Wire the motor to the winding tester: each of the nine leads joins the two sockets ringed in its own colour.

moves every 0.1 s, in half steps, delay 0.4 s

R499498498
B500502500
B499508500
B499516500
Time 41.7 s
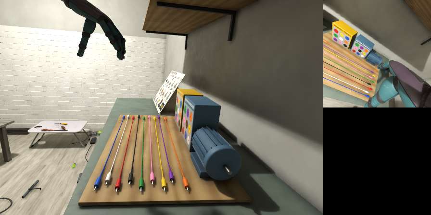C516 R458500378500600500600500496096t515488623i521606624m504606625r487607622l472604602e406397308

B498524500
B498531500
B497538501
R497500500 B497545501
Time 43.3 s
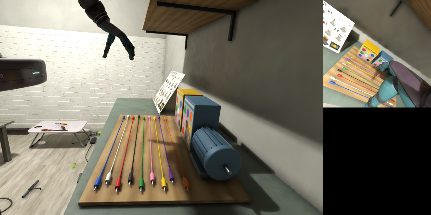C516 R455500455500600500600500496096t515488623i521606624m504606625r487607622l472604602e404397381

B496550501
B496545501
B497539500
B498532500
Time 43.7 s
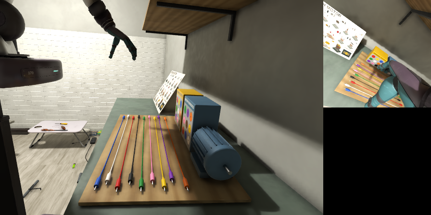C516 R454500477500600500600500496096t515488623i521606624m504606625r487607622l472604602e403397407

B499525500
B499517500
B499509500
hold
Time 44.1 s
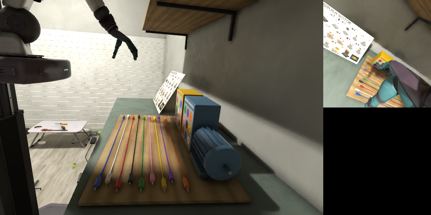C516 R454500494500600500600500497096t515488623i521606624m504606625r487607622l472604602e402397424

hold
hold
hold
hold
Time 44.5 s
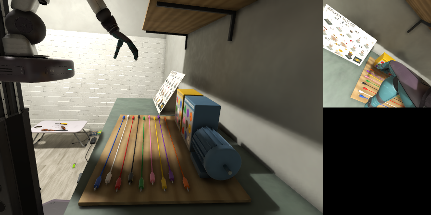C516 R453500499500600500600500497096t515488623i521606624m504606625r487607622l472604602e402397428

Rm500499500
Ri498500500m500485500r500492501l500499501
Ri496500500m500453485r500462496l502480507
Ri495500500m501444465r502437471l505448498
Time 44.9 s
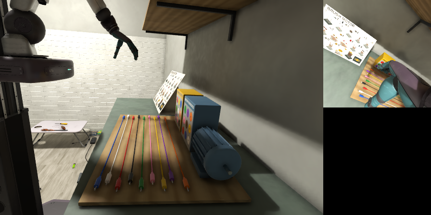C516 R453500499500600500600500497096t515488623i521606624m504606625r487607622l472604602e402397429

Rm502457453r502445450l507437471
Ri498500500m502481463r502472451l505457452
Rr501495472
Rl500500481
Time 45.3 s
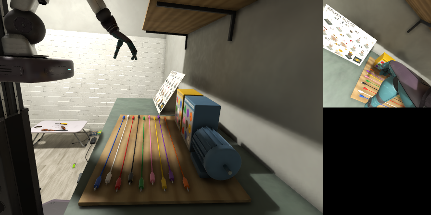C516 R453500499500600500600500497077t515488623i517605624m505554602r488554607l475567608e402397429

Rr500501497
R499504484500500503500t500511501i499489501r500500498
R500516458500500507500
R503530427499500513500t500513501i500487501
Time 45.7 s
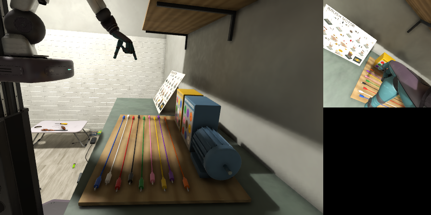C516 R453500499500600500600500497072t515488623i516605624m506543575r490540568l478539561e402397429

R505544399499500516500t500510497i500487490
R509552384495500521500t500512490i500487486
R510554378490500524500t501513483i501489483
R512556377484498526500t501509485i502491490
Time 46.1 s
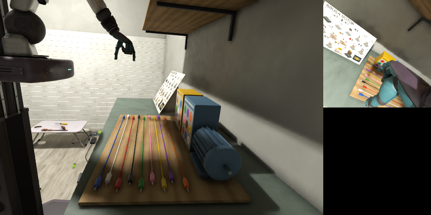C516 R454504491495600499600505497052t515500624i515592625m506543575r490540566l478538560e400396426

R512556377481496525500t501511491i502490496
R512556377478496525500t500511496i501490499
R512556377476494524500t501510499i501490500
R512556377474494523500t501509499i500495500
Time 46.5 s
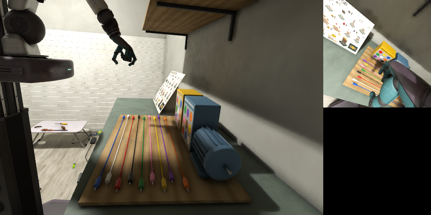C516 R455514469480598493598519496029t517515608i516576608m506543575r490540566l478538560e399395422

R510556378475492520500t501506500i501496500e559520483
R510556378474490515500t500501498i501494497m500500499r500500499l501501498
R510556378473490514500t500498500i500499500m500501500r500500499l501501499
R509558379472490509500t500500501r501500500
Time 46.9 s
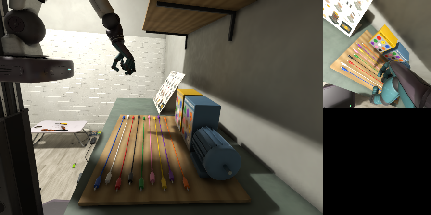C516 R457522450468593480595532496013t517526606i517566608m506543575r490540566l478538560e406397419

R509558379472490505500t500504499i500496499m500500499r500500499
R506556379473488499500t501515494i503485493m500500497r500500497l500500498
R506556379472488495500t500501500i500501500m500499500r499500500l500500501e558534503
R506556379474488491500m500500501r500500501e564540501
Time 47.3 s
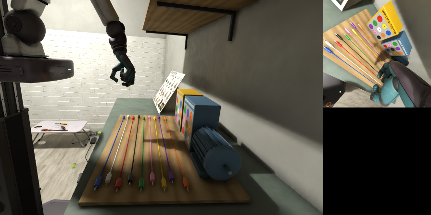C516 R459534425461584462591540495011t517528606i518564607m506544574r490540566l479539559e417401417

R507558381475490488500i498510504m500500502e571548497
R509558379474490484500e577556488
R507558381475492481500
R507558381477492477500
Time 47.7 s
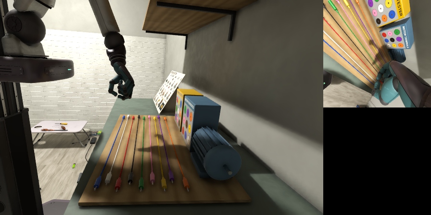C516 R461544403466577446593538495006t518532606i518562607m506543574r490540566l479539560e427407417

R507560381480494475500
R510564381483494473500
R511566383485496471500
R512568384488498472500
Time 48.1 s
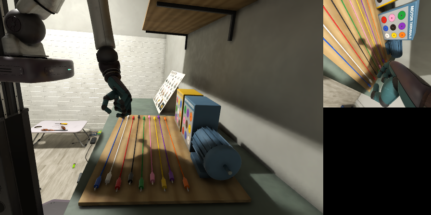C516 R463554381476570433596527495009t517530606i518564607m506543574r490540566l479539560e441418413

R512572387492498474500
R511568404496498476500
R509556433499500481500
R508536465500500486500
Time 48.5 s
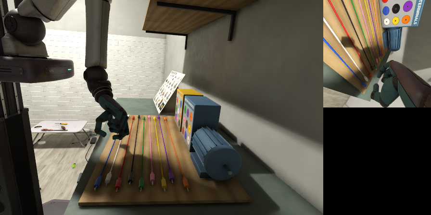C516 R465566360489567427599511495009t517530606i518564607m506543574r490540566l479539560e453436398

R502516486
hold
R499500498
Re504502509
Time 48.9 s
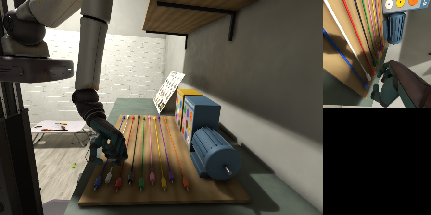C516 R468576349496567426600501495009t517530606i518564607m506543574r490540566l479539560e456451386

hold
hold
hold
hold
hold
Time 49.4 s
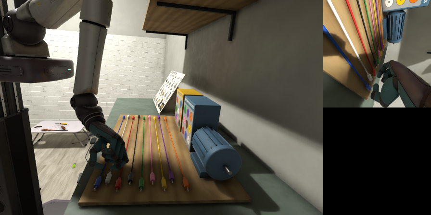C516 R468576348496567426600500495009t517530606i518564607m506543574r490540566l479539560e457452386

R498498501
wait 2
R490486500
R480474499
R464460498
R453460499e504472537
R451470500501500502500e535498610
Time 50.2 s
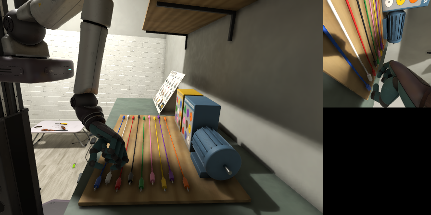C516 R467575348496567426600500495009t517530606i518564607m506543574r490540566l479539560e456452386

R468476500500500500500e555528674
R487482499e541532647
R498486497e519520584
Re505506528
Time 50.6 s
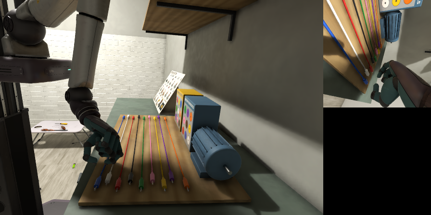C516 R461570348497567426600500495009t517530606i518564607m506543574r490540566l479539560e457447392

hold
hold
hold
hold
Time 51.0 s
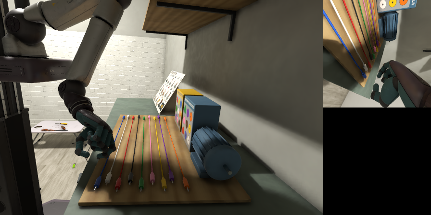C516 R459567348497567426600500495009t517530606i518564607m506543574r490540566l479539560e462451411

Rt504501501i499503503m500500501
Rt524513502i498522509m499502517r500499505l500499501
Rt542531495i500549507m497527544r498509535l500498513
Rt544548482i508568491m497578545r493551554l493520539
Rt524555470m499606510r493595532l483564538
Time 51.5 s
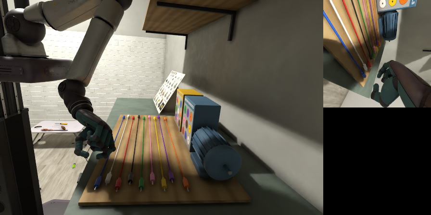C516 R459567348496567426600500495009t518530606i518565608m506543574r490540566l479539560e462451411

Rt500547470i508528485r494596498l479579514
Rt487530479i504509492r498559477l485564487
Rt489512492i502502498m501508493r500520484l495527484
Rt495498505i502494506m500477515r501495504
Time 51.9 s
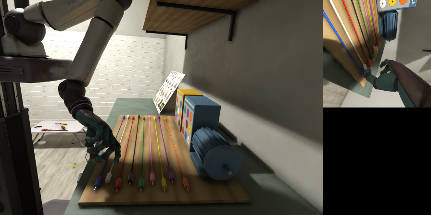C516 R459567348496567426600500495035t570583588i524635605m503632619r483607620l468575606e462451411

Rt494488514i503486512m500419517r503446522l502483511
Rt486482518i502476517m501393478r506402499l512439511
Rt478480516i502481512m501418442r507407457l519419479
Rt481488508i501488507m501466444r503447441l515439455
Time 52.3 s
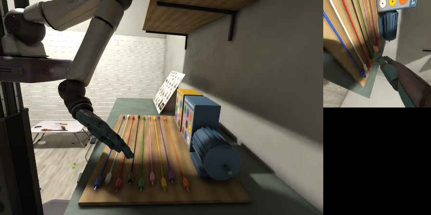C516 R459567348496567426600500495021t557601577i527636604m504638615r483639604l458619589e462451411

Rt488493502i500493504l509477459
Rt496497499i500495503m500501493l503499482
Rt500497501r500501494l501501495
Rt501498501l500500496
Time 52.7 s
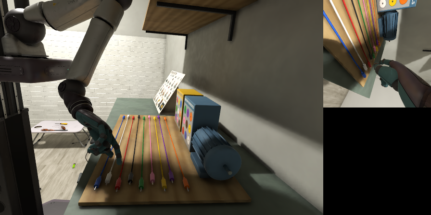C516 R459567348496567426600500495000t536582595i529615619m505540571r489537575l475538576e462451411

R495498496498502501500t500499500i500499500m500500499
R492494491495504503500l500500498e498496497
R486490483492506506500e495492493
R480488478490510510500e494488492
